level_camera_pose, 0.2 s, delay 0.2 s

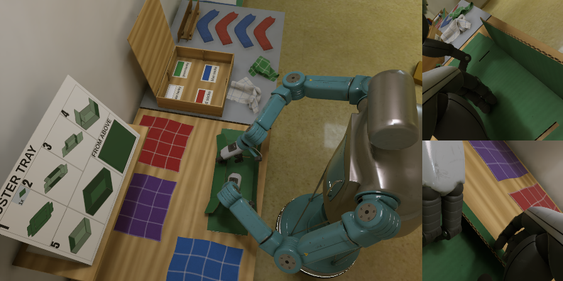R 78 1223 631, 5 100 0, -100 5 -7, 25, tips 16 18 107, 16 73 109, 6 44 74. L 93 1239 511, -1 100 1, -18 1 -98, 60, tips 15 -10 124, 21 -87 125, 4 -82 125. Base. Camera 1256, 0 85 52, 100 0 0
R519806408505600500400505493025t500500500i500500500m500500500 L523810378499600501482501402060t500500500i500500500m500500500 B500500500

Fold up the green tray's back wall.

R513803408507600501401507492023i501495499m499500501 L524813377500600499482499402059t499501500i500505501m500498502
